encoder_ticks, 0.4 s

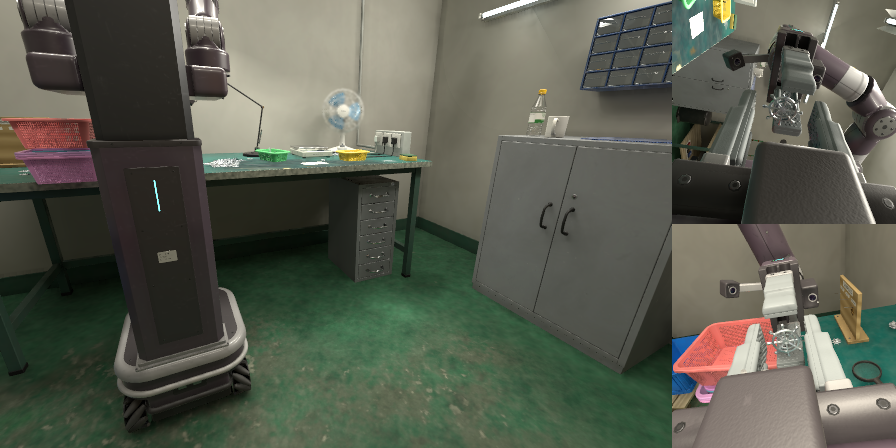R joints 7 40 27 95 -96 -92 19, 441 -11 1109, 0 100 0, 100 0 -1, 37. L joints 7 46 18 100 -96 -92 107, 441 11 1101, 0 -100 0, 2 0 100, 50. Torso joints 780. Base. Camera -1108 -65 963, 84 -43 -32, -45 -89 2
2125,2505,2350,3126,954,998,2260,37,2125,2572,2252,3182,951,1000,3268,50,780,0,0,2048

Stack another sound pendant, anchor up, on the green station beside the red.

2125,2505,2350,3126,954,998,2260,32,2123,2571,2253,3183,953,1002,3263,32,780,0,0,2048
